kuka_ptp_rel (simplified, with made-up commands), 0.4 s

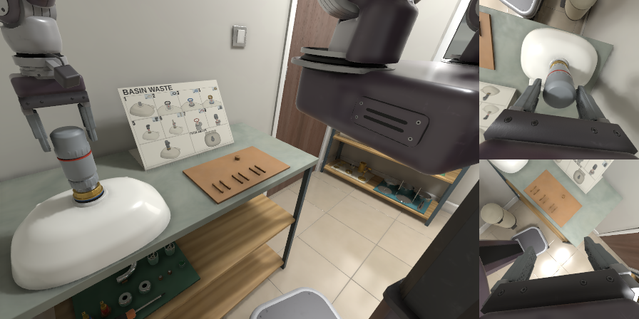R joints 8 -9 21 140 58 27 46, 318 -138 419, 26 35 -90, 94 -31 15, 94. L joints 57 45 27 69 0 39 -36, 314 590 254, 0 0 -100, -36 93 0, 67. Torso joints 914. Camera -181 443 458, 78 -37 -50, -39 -92 6

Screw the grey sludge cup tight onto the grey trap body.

L: PTP_REL {A1 -0.07, A2 -0.30, A3 0.22, A4 0.24, A5 -0.09, A6 -0.56, A7 45.12}
